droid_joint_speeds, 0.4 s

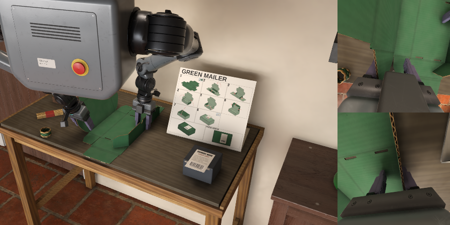R joints 67 6 -113 61 -58 -3 -20, 457 -43 30, -9 4 -100, -22 -98 -2, 44. L joints 42 55 -102 120 -14 -57 97, 324 180 77, 42 -10 -90, -23 -97 0, 61. Torso joints 572. Base. Camera -844 -468 927, 83 19 -52, 24 -97 2

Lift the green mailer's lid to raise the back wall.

[0.00, 0.00, 0.00, 0.00, 0.00, 0.00, 0.00, 0.54, 0.00, -0.01, 0.02, -0.01, -0.06, -0.01, 0.04, 0.76, 0.000, 0.000, 0.000, 0.000]
